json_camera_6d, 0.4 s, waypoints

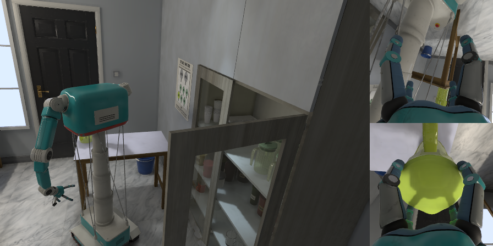R -982 -30 2269, -16 82 55, -91 -34 23, 124, tips 0 -70 123, 67 0 123, 0 68 124, -70 0 123. L -891 530 1749, 19 40 90, -65 73 -18, 126, tips 0 73 123, 73 0 123, 0 -73 123, -73 0 123. Base. Camera 1911, 8 -92 -38
{"right": {"position": [-0.982, -0.030, 2.269], "rotation": [-0.378, 0.467, -0.799, -0.911, -0.341, 0.232], "gripper": 0.124, "thumb": [0.000, -0.070, 0.123], "index": [0.067, 0.000, 0.123], "middle": [0.000, 0.068, 0.124], "ring": [-0.070, 0.000, 0.123]}, "left": {"position": [-0.891, 0.530, 1.749], "rotation": [0.731, 0.553, -0.400, -0.655, 0.733, -0.182], "gripper": 0.126, "thumb": [0.000, 0.073, 0.123], "index": [0.073, 0.000, 0.123], "middle": [0.000, -0.073, 0.123], "ring": [-0.073, 0.000, 0.123]}, "base": [0.000, 0.000, 0.000]}

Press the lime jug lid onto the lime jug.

{"right": {"position": [-0.985, -0.024, 2.277], "rotation": [-0.369, 0.379, -0.849, -0.924, -0.252, 0.289], "gripper": 0.109, "thumb": [0.000, -0.044, 0.127], "index": [0.024, -0.009, 0.123], "middle": [0.001, 0.037, 0.128], "ring": [-0.029, -0.009, 0.126]}, "left": {"position": [-0.891, 0.530, 1.749], "rotation": [0.731, 0.553, -0.400, -0.655, 0.733, -0.182], "gripper": 0.126, "thumb": [0.000, 0.073, 0.123], "index": [0.073, 0.000, 0.123], "middle": [0.000, -0.073, 0.123], "ring": [-0.073, 0.000, 0.123]}, "base": [0.000, 0.000, 0.000]}
